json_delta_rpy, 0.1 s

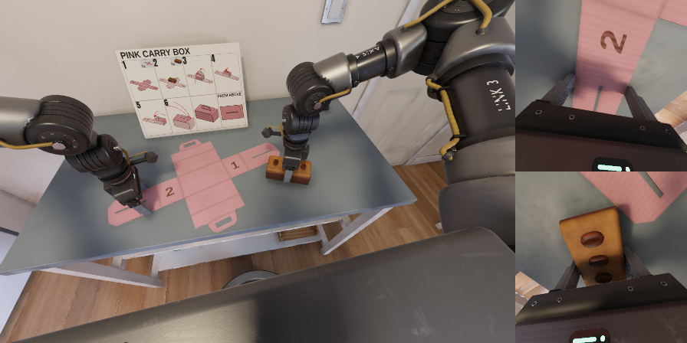R 458 -194 24, 0 0 -100, 92 -40 0, 71. L 449 270 13, 0 0 -100, -96 -28 0, 91. Camera 122 -15 507, 58 -12 -80, -21 -98 0

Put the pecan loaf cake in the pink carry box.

{"right": {"rotation": {"roll": -0.1, "pitch": 0.0, "yaw": 0.0}, "grip": 0.60}, "left": {"grip": 0.82}}
